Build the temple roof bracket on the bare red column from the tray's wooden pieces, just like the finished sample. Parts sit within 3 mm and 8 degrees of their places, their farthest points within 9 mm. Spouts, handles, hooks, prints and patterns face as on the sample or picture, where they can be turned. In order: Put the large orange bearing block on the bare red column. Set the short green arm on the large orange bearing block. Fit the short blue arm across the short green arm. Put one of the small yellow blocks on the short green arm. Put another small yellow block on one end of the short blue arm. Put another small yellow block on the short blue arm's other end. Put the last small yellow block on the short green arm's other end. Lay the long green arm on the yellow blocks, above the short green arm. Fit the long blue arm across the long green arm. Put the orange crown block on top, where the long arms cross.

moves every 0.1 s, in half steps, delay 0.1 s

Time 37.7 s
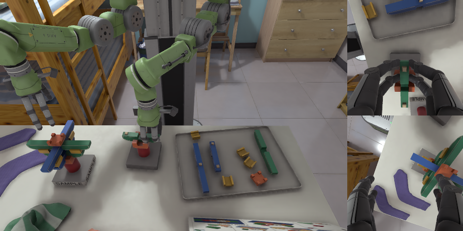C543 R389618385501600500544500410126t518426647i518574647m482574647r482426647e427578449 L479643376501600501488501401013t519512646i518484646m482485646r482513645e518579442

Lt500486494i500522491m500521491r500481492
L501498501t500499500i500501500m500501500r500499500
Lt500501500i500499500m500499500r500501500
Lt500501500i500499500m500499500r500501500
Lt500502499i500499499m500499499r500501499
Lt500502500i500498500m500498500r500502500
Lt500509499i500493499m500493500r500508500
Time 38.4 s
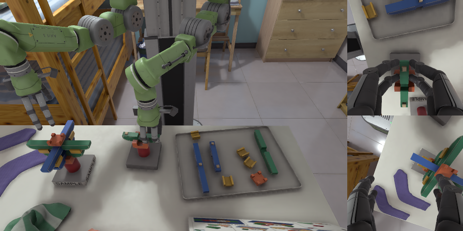C543 R389618385501600500544500410126t518426647i518574647m482574647r482426647e427578449 L479643376502600501488501401019t519516646i518481647m482482646r482516646e518579442

Lt500508500i500494500m500492500r500510501
Li500496500m500491500r500511501
L503494503t500503501r500509501
L503472503m500500501r500508501
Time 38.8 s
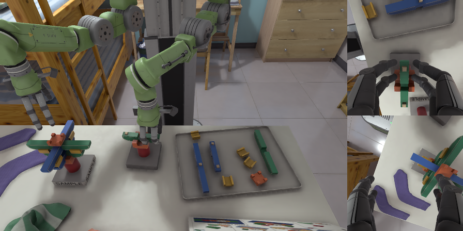C543 R389618385501600500544500410126t518426647i518574647m482574647r482426647e427578449 L479643376502600501488501401032t518523646i518475646m482474646r482524646e518579442

L510450501500502500500r500503500
L535448499500512500500r500498500
L564464500500524500500m500502500r500496500
L571480499500532500500
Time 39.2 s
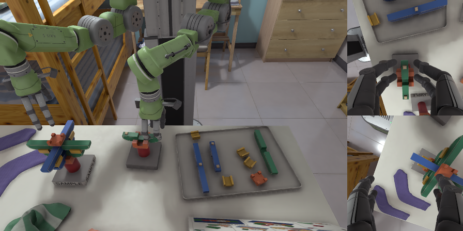C543 R389619385501600500544500410126t518426647i518574647m482574647r482426647e427578449 L483634376502600501482501402034t518525647i518475646m482474647r482528646e520576442

L564492498500536500500e527508505
L555502498500538500500r500499500e523510504
L552508498500538500500
L549512498500538500500
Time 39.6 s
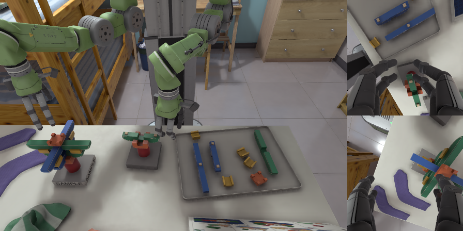C543 R389618385501600500544500410126t518426647i518574647m482574647r482426647e427578449 L496633375501600500457501410034t518525647i518475646m482475647r482525647e526577445

L551516500501540499500
L551520500500540500500
L549522498500538500500
L549524498500538500500
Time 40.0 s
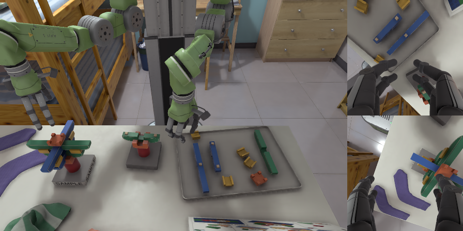C543 R389618385501600500544500410126t518426647i518574647m482574647r482426647e427578449 L506637374501600500433501426034t518525647i518475646m482475647r482525647e531577447

L547526499500538500500
L544528499500538500500
L543530500500538500500
L543532500499540501500e516518503
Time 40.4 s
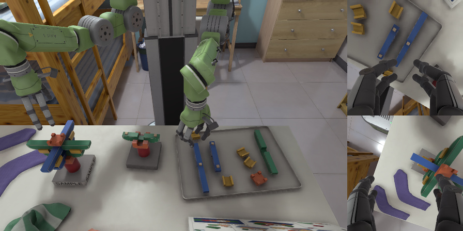C543 R389618385501600500544500410126t518426647i518574647m482574647r482426647e427578449 L516643373501600500415501447034t518525647i518475646m482475647r482525647e535579448

L545532500499540501500e516520503
L543532500500538500500
L542530497500538500500
L545536500499538501500
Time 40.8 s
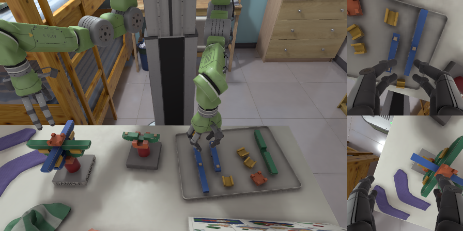C543 R389618385501600500544500410126t518426647i518574647m482574647r482426647e427578449 L524650373501600500404501473034t518525647i518475646m482475647r482525647e538582449

L548538500499536501500
L545534500499524499500
L535526499499512499500
L520516502500506500500
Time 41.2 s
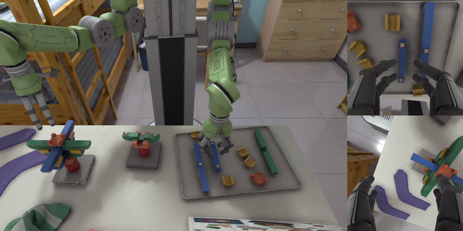C543 R389618385501600500544500410126t518426647i518574647m482574647r482426647e427578449 L533658372500600500400500494034t518525647i518475646m482475647r482525647e542584449

L509506502
hold
hold
hold
hold
